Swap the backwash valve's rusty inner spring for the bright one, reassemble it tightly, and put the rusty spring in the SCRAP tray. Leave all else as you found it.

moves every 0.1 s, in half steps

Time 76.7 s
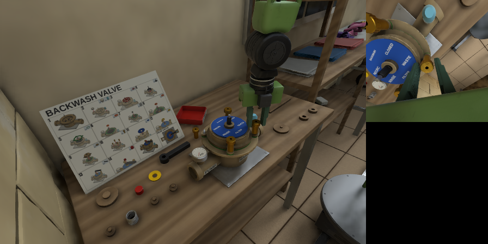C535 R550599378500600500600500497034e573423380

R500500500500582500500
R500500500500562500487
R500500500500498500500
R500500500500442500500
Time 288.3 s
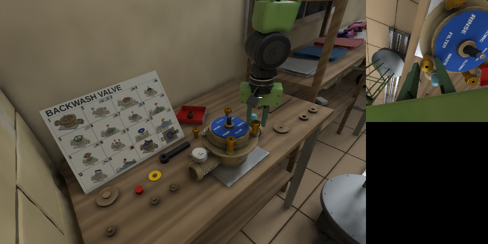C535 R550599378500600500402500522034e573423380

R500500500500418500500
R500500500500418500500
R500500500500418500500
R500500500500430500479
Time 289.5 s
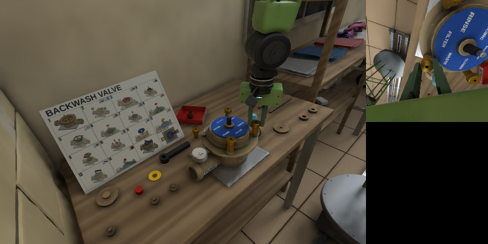C535 R550599378500600500408500540026e573423380

R500500500500580500500
R500500500500580500500
R500500500500580500500
R500500500500578500500
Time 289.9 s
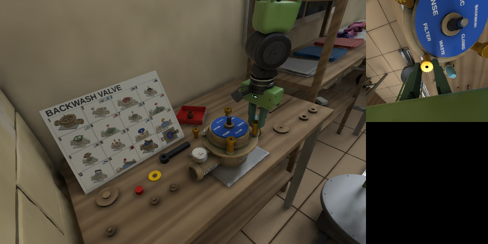C535 R550599378500600500448500585026e573423380

R498498501500578500500
R498498501500580500500
R498498501500580500500
R498498501500578500500
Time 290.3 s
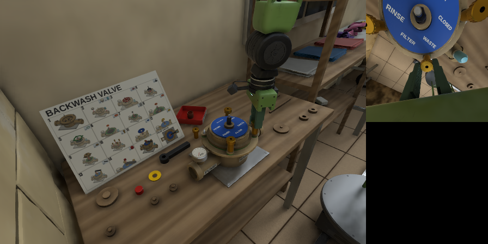C535 R550599378500600500505500600026e573423380

R498498501500578500500
R498498501500578500500
R498498501500578500500
R498498501500580500500
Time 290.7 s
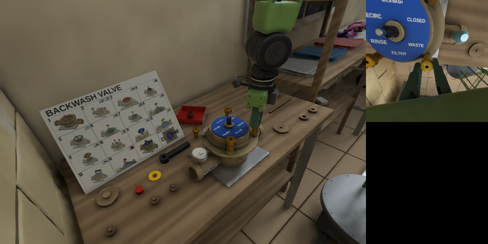C535 R550599378500600500560500580026e573423380

R499498503500580500500
R499498503500578500500
R499498503500578500500
R499498503500580500500
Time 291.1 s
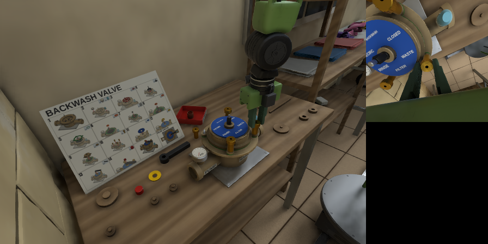C535 R550599378500600500595500532026e573423380

R499498503500580500500
R499498503500578500500
R501498502500580500500
R500498500500572500500
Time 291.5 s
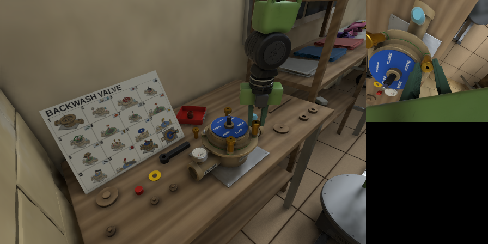C535 R550599378500600500596500473026e573423380

R500498500500552500500
R500500500500488500500
hold
hold
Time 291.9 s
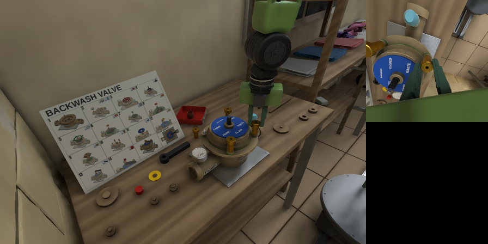C535 R550599378500600500594500466025e573423380

hold
hold
R500500500500528500500
R500500500500560500500
R500500500500576500500
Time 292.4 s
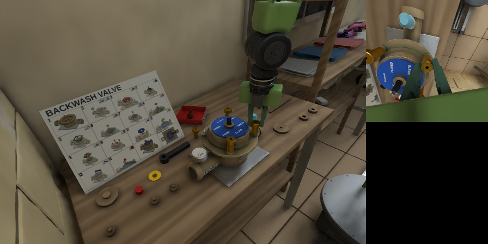C535 R550599378500600500585500448026e573423380

R500500500500572500510
R500500500500544500500
R500500500500516500500
R500500500
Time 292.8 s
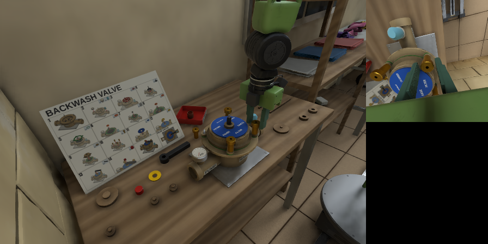C535 R550599378500600500563500422037e573423380

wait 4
R500502500
hold
hold
hold
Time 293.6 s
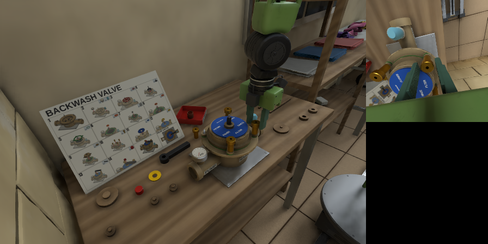C535 R550600378500600500563500422037e573423380

R500484500
R500468500500498500503
R497454503500478500500
R488452508500456500500
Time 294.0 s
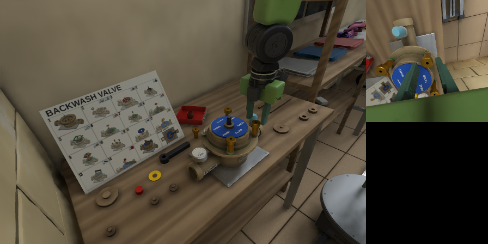C535 R550594378500600500568500427040e577418380

R476458515500438500500
R468468521500428500500
R452480531500426500500
R444492537500428500500
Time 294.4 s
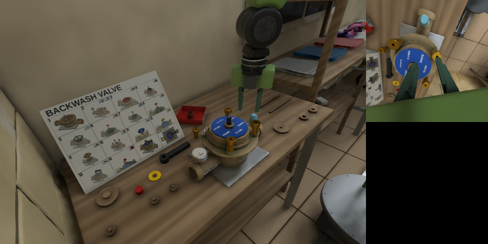C535 R543586383500600500595500469040e580413385

R439506539500428500500
R439514539500428500500
R437520540500426500500
R437526540500424500500
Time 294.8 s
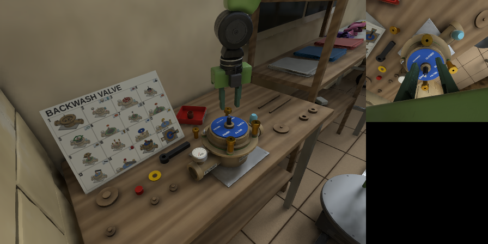C535 R529589391500600500597500524040e575419391

R439532539500424500500
R442536537501424502500
R442540537499424503500
R444544537498424501500
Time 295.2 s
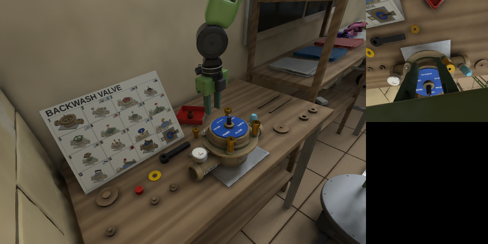C535 R516596400500600500568500573040e568430398

R447548533500424500500
R451552531501424502500
R456556529501424502500
R462558526500424500500
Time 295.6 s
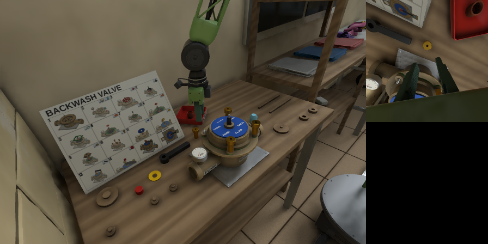C535 R505608407500600500517500598040e561443403

R474556514500430500500
R484548509501442502500
R494532505501464502500
R498518501
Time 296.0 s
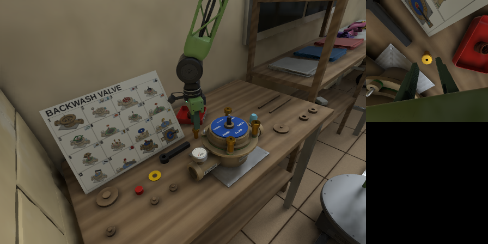C535 R501618409500600500475500597040e557453405

R500508500
R502502499500500500500
hold
R500500500
hold
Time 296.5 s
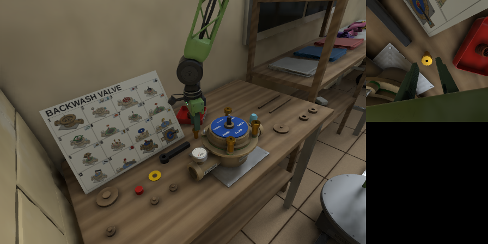C535 R501619409500600500474500597040e556454405

R500508500
R500520500
R500530500
R500534500
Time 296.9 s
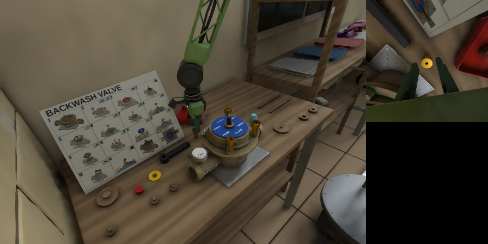C535 R501623409501600500474500597040e555457405

R500522500
hold
hold
R500500500500500500481
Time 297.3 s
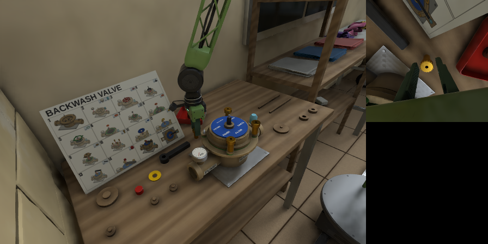C535 R501626409500600500474500597040e554460405

hold
hold
hold
hold
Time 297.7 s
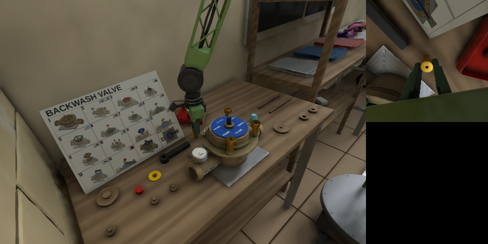C535 R501626409500600500474500597026e554460405

hold
R500500500500500500493
R500500500500500500504
hold
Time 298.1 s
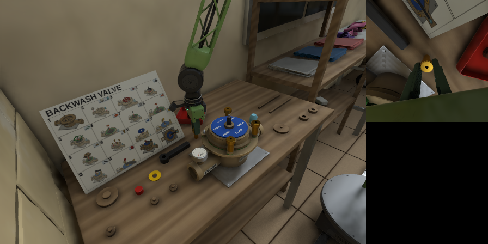C535 R501626409500600500474500597026e554460405

hold
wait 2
R500494500
R500486500500496500500
R499476498500478500500
